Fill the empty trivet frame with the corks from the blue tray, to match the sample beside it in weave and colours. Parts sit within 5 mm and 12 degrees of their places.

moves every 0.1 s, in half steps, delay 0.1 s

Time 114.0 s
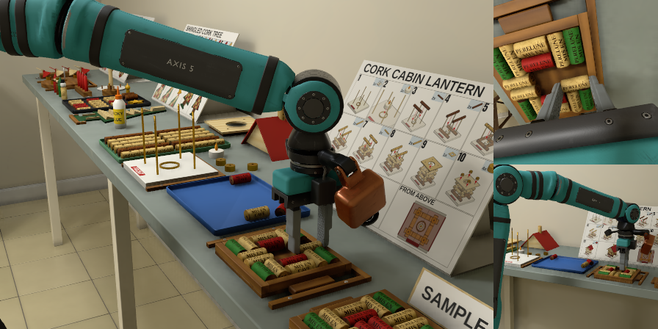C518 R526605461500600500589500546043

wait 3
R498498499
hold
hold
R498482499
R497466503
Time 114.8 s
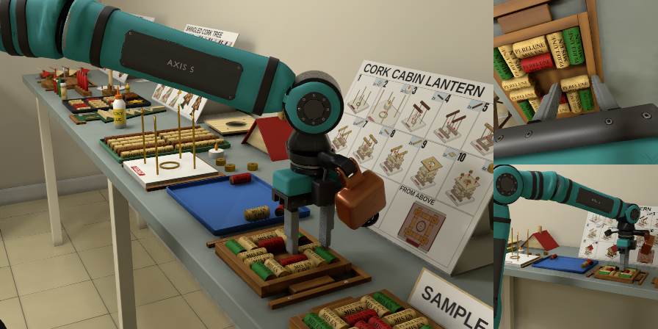C518 R526605461500600500589500546050

R494452519498492499500
R491448543495482496500
R485456585490462493500
R478468623486446490500
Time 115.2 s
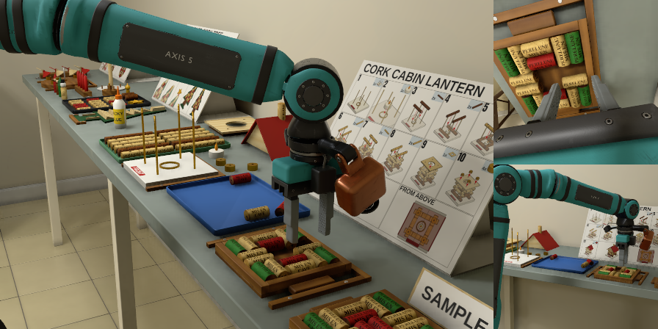C518 R526598464501600499586500550050

R473480648485434487500
R472490660486430485500
R474500659486430483500
R475512649490436485500
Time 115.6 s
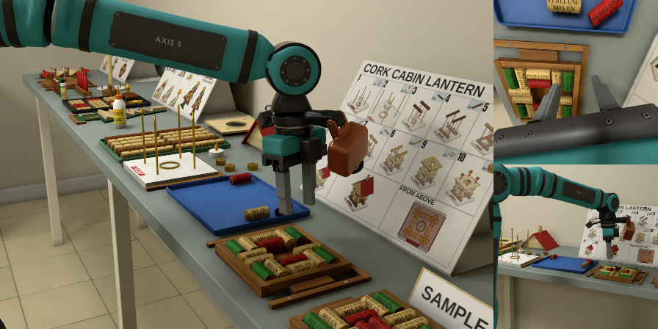C518 R523596486509599492565500576050

R479516621494448486500
R485516587497462491500
R491510552498478493500
hold
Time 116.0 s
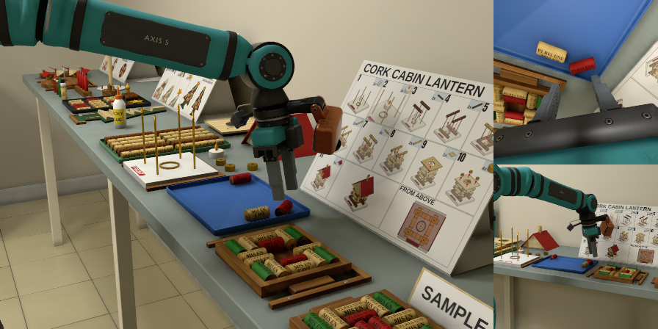C518 R520598504518598491542501591050

R497500510501496498500
hold
hold
R498498499
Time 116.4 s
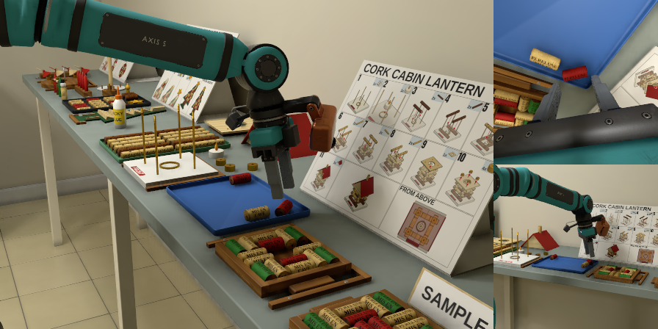C518 R520598506519598492539500592050

R498502499
R498514499
R498528501
R498532501
R498528501
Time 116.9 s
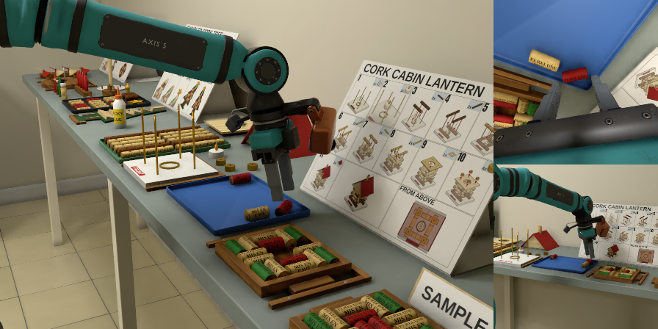C518 R520601506519598492539500592050

R496518499
R498510499
hold
R498500499
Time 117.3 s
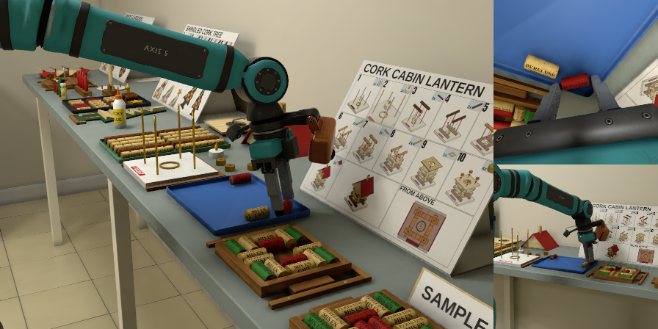C518 R520605506519598492539500592050

R498498499500500500490
hold
hold
hold
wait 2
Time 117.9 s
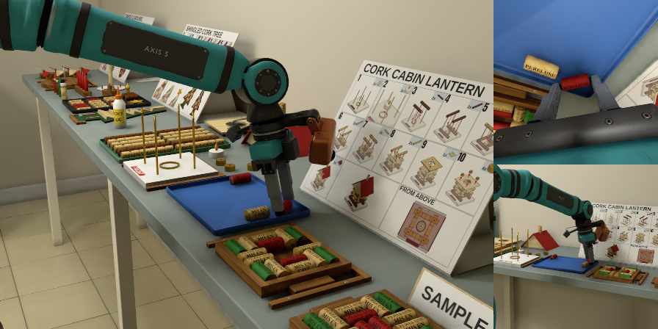C518 R520605506519598492539500592044

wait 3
R498498499500500500497
hold
hold
R498474501
R497452497500498500500
R493436481502490501500
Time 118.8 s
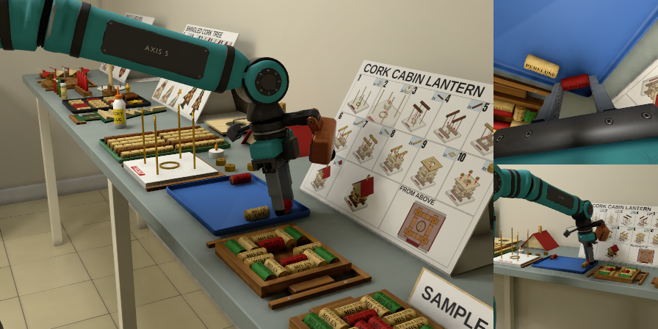C518 R520602506519598492539500592043

R490436455503476505500
R487450411503454511500
R482466370504432516500
R478482339503418520500
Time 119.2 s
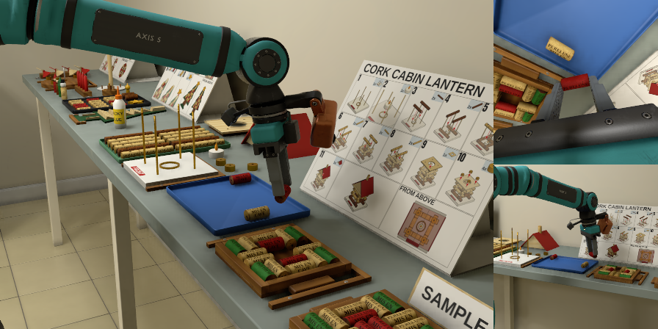C518 R518594492515599498515500599043

R474492326500412521500
R476504328496412520500
R476514341494418519500
R482520372495434515500
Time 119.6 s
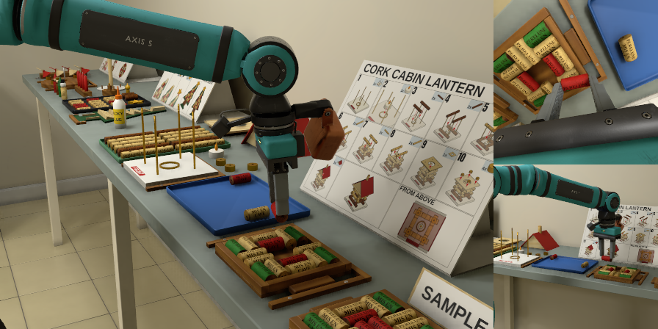C518 R514595467504600502470500595043

R486518406495452511500
R489512445496472507500
R493506473
hold
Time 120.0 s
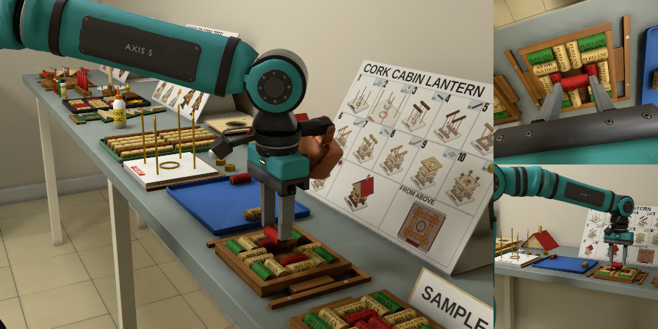C518 R513597458500600500455500589043

hold
hold
hold
R498512499
R498526499
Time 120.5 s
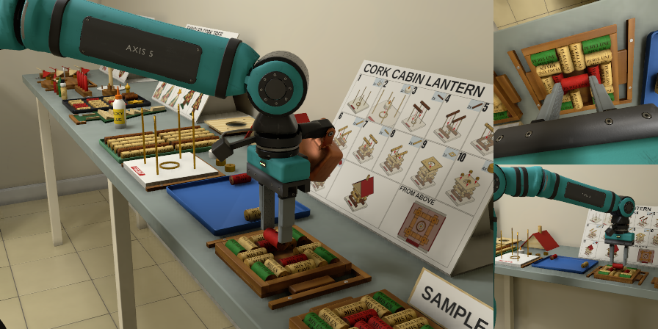C518 R513597457500600500455500589043

R498532499
R496528501
R496518501
R496512501
